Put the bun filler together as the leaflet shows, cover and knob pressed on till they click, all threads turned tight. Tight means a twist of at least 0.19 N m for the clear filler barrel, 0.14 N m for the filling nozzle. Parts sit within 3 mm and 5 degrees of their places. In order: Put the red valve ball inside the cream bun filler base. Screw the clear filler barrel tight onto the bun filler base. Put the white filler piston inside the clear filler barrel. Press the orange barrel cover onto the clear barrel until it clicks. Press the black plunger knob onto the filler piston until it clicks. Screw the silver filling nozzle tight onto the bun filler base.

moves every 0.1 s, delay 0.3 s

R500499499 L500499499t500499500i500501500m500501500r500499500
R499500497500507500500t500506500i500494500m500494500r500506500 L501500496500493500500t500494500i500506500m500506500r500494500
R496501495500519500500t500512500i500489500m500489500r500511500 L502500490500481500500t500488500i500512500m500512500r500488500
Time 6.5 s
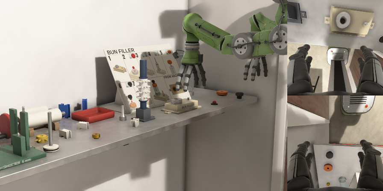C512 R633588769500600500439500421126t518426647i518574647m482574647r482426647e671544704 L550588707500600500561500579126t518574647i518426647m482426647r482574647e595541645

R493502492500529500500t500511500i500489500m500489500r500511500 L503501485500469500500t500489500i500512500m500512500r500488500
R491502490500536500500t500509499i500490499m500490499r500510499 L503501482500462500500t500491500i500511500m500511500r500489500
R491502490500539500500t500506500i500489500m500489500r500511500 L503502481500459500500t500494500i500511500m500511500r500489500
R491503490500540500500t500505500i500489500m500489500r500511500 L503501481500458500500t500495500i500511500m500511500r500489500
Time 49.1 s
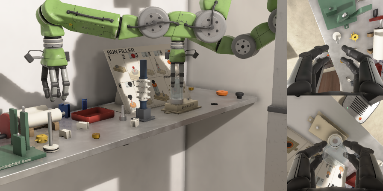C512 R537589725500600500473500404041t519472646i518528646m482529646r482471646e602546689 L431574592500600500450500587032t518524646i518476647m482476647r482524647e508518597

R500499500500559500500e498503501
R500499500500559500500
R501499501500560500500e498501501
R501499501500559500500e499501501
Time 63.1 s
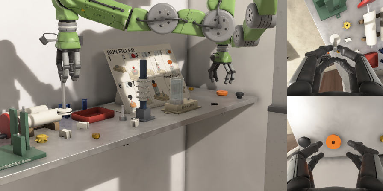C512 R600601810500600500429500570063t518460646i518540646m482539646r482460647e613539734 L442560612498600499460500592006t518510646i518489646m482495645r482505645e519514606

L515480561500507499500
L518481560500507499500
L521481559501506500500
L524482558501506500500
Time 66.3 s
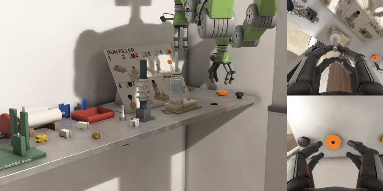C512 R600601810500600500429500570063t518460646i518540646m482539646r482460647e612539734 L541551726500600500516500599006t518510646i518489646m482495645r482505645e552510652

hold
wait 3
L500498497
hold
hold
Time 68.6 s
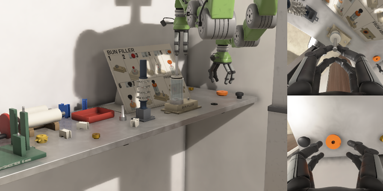C512 R600601811500600500429500570063t518460646i518540646m482539646r482460647e612539734 L541558725500600499516501599006t518510646i518488646m482495645r482505645e553514651

L501533498
L500529498
L500522498
L500515498
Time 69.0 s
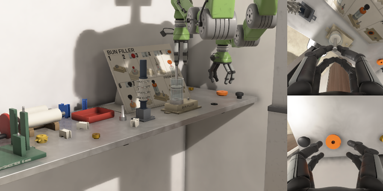C512 R600601811500600500429500570063t518460646i518540646m482539646r482460647e612538734 L541571725500600499516501599006t518510646i518488646m482495645r482505645e553521650

hold
L501501498
hold
hold
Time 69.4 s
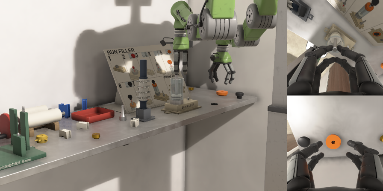C512 R600601811500600500429500570063t518460646i518540646m482539646r482460647e612538734 L541576725500600499516501599006t518510646i518488646m482495645r482505645e553525649

hold
R501507498t500501500i500498500m500498500r500502500 Lt500491496i500513495m500511495r500489495
R502517496t500506500i500492500m500492500r500508500 L500499499500501500500t500500499i500501500m500501500r500499500
R503524495t500501500i500498500m500498500r500502500 L500499499500502500500t500501500i500499500m500499500r500501500
R503526496501500500500t500506499i500492499m500492499r500508499 Lt500501500i500498500m500499500r500501500
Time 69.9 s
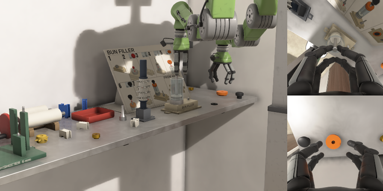C512 R600601811500600500429500570063t518460646i518540646m482539646r482460647e612538734 L541576725500600500516500599006t518510646i518488646m482495645r482505645e553525649

R502522498t500499500i500502500m500503500r500499500 L500499498500501501500t500501499m500498499r500502499
R501516498r500498500 L500497498500501500500t500502500i500498500m500498500r500502500
R500507498 L500488498500501500500t500509500i500492499m500489500r500511500
R500502498 L499479498501499500500t500514501i500487500m500483501r500517501
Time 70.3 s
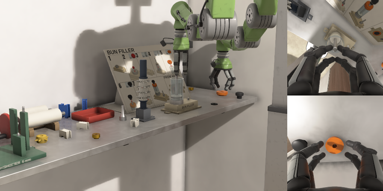C512 R601613810500600500429500570052t518465646i518533646m482533646r482466646e613540733 L541576725500600499518501598011t518513646i518486647m482492646r482508646e553525649

L493475496501493500500t500517501i500483500m500479501r500521501
L485479493500486500500t500518500i500482500m500479501r500521501
L472486490499475500500t500512500m500485500r500515500
L461493488500465500500m500491500r500509500
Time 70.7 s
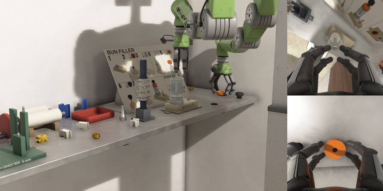C512 R601615810500600500429500570058t518463646i518537646m482537646r482463647e613541733 L540571725500600500517500598031t518524647i518477647m482481646r482519646e552522649

L455498486500460500500
L454502485500458500500
L454503485500458500500
L455505485500458501500
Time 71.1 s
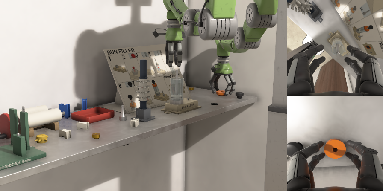C512 R601615810500600500429500570058t518463646i518537646m482537646r482463647e613541733 L525566720500600500470500595060t518538647i518462647m482463647r482537647e546522648

L455504485500458501500
L455505485500458501500
L454504486500458500500
L455505486500459500500
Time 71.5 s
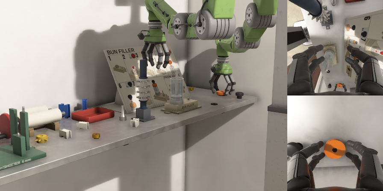C512 R601615810500600500429500570058t518463646i518537646m482537646r482463647e613541733 L508568716500600500425500567061t518538647i518462647m482463647r482537647e538525647

L457504486500460501500
L460504486500463501500
L469502489500471501500
L478501492500480501500
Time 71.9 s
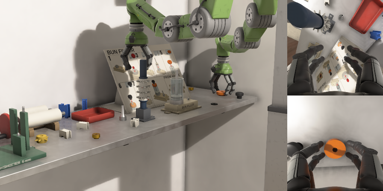C512 R601615810500600500429500570058t518463646i518537646m482537646r482463647e613541733 L489570710501600500401501512061t518538647i518462647m482463647r482537647e529527648

L489500495501490501500
hold
hold
L501499498500500500500
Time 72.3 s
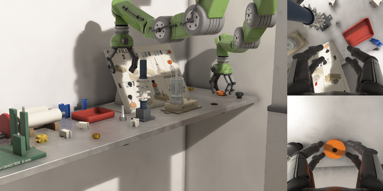C512 R601615810500600500429500570058t518463646i518537646m482537646r482463647e613541733 L477571707500600500403500474061t518538647i518462647m482463647r482537647e523527648

hold
hold
R499499498
R499499497
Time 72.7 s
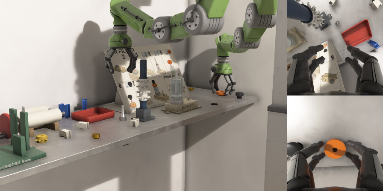C512 R601615810500600500429500570058t518463646i518537646m482537646r482463647e613541733 L477571707500600500404500473061t518538647i518462647m482463647r482537647e523527647

hold
hold
hold
Rt500505500i500495500m500495500r500505500
hold
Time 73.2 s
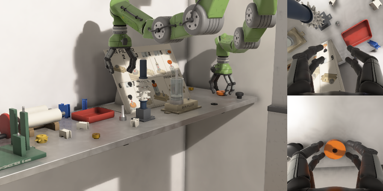C512 R601615809500600500429500570058t518463646i518537646m482537646r482463647e613541733 L477571707500600500404500473061t518538647i518462647m482463647r482537647e523527647

Rt500505500r500505500
Rt500505500i500495500m500495500r500505500
Rt500505500r500505500
Rt500505500i500496500m500496500r500505500
Rt500499500i500499500m500501500r500501500
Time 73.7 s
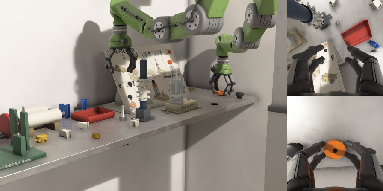C512 R601615809500600500429500570047t518469646i518532646m482532646r482468647e613541733 L477571707500600500404500473061t518538647i518462647m482463647r482537647e523527647

Rt500512496i500482495m500482495r500518495
Rt500525491i500465486m500464486r500535486
Rt500534485i500454477m500453477r500547476
hold
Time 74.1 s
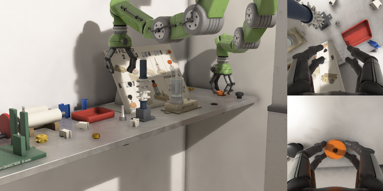C512 R601615809500600500429500570042t518472646i518529646m482531646r482471647e613541733 L477571707500600500404500473061t518538647i518462647m482463647r482537647e523527647

Rr500545477
R500491498t499531486
R500480498
R497466494500498500500
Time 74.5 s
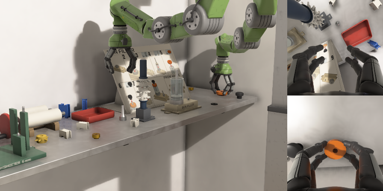C512 R601615809500600500429500570037t519474646i518527645m482528645r482473646e613541733 L477571707500600500404500473061t518538647i518462647m482463647r482537647e523527647

R493454488500494500500
R486450479500489500500
R478452470499484499500
R471459461499479499500
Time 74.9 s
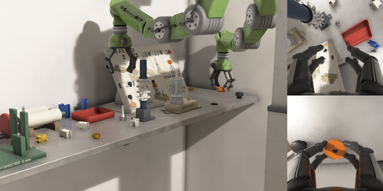C512 R599603807500600501426499567037t519474646i518527645m482528645r482473646e613541730 L477571707500600500404500473061t518538647i518462647m482463647r482537647e523527647

R468465456499476500500
R466472453499474500500
R465476452498473500500
R464480451498473499500
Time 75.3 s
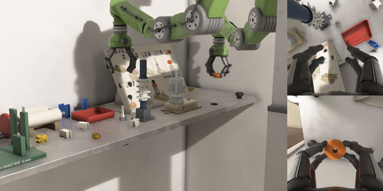C512 R590587795500600502413499549037t519474646i518527645m482528645r482473646e610542720 L477571707500600500404500473061t518538647i518462647m482463647r482537647e523527648

R463482450499473499500
R463483450499472500500
R463485449498472500500
R462486449498472500500
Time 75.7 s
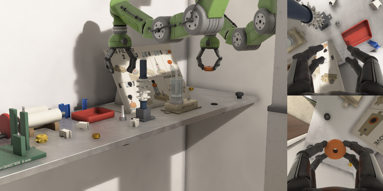C512 R575578776500600501401500513037t519474646i518527645m482528645r482473646e607539707 L477571707500600500404500473061t518538647i518462647m482463647r482537647e523527648

R462488448499472500500
R462489449499473500500
R463490448499473500500
R464491450499473500500
